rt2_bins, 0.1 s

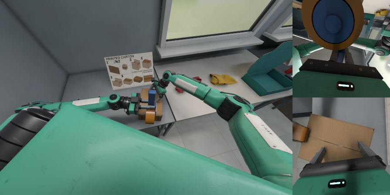R 545 135 930, -35 40 -85, 75 66 0, 110. L 375 86 1104, 28 -96 0, 96 28 0, 22. Base. Camera 119 26 1565, 52 20 -83, 36 -93 0

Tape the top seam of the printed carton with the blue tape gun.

0 128 128 133 128 128 128 0 131 129 128 128 129 128 254 128 128 128
